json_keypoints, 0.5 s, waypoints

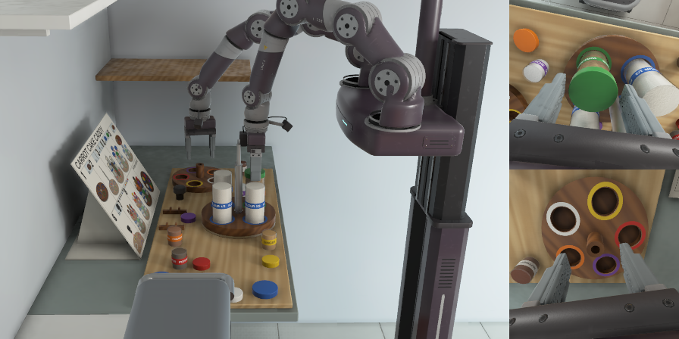R 546 -296 108, 1 0 -100, 98 19 1, 65. L 377 -50 150, 0 0 -100, 1 100 0, 72. Base. Camera 436 1548 798, -3 -93 -37, -100 3 1
{"right": {"points": [545.2, -296.1, 228.3, 504.3, -304.3, 108.0, 587.9, -288.3, 108.6]}, "left": {"points": [376.1, -50.0, 270.0, 377.2, -4.6, 149.8, 375.9, -96.2, 150.1]}, "base": [0.0, 0.0, 0.000]}

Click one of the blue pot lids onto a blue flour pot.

{"right": {"points": [544.9, -296.0, 228.4, 504.0, -304.2, 108.1, 587.6, -288.2, 108.7]}, "left": {"points": [366.9, -2.7, 318.2, 368.1, 42.7, 198.1, 366.7, -48.8, 198.4]}, "base": [-0.1, -0.1, 0.000]}
